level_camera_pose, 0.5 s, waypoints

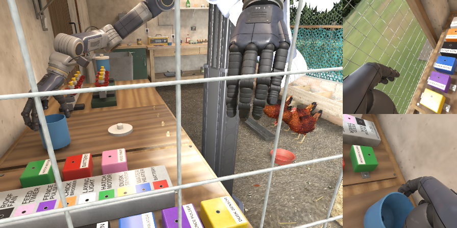R -374 264 627, 0 100 0, -57 0 -82, 90, tips 15 -5 125, 24 99 126, 6 99 125, -10 40 66, -21 39 59. L 109 111 341, 0 100 0, 37 0 93, 96, tips 15 12 123, 21 -106 124, 4 -106 125, -13 -107 122, -28 -104 102. Base. Camera 1221, -1 38 93, 100 2 0
R406566407500600500443500418090t500500500i500500500m500500500r500500500l500500500 L527528335500600500537500593096t500500500i500500500m500500500r500500500l500500500 B500500500

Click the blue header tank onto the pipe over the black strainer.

R406567407500600500444500417060t500523500i499488500m500485500r500501498l501501497
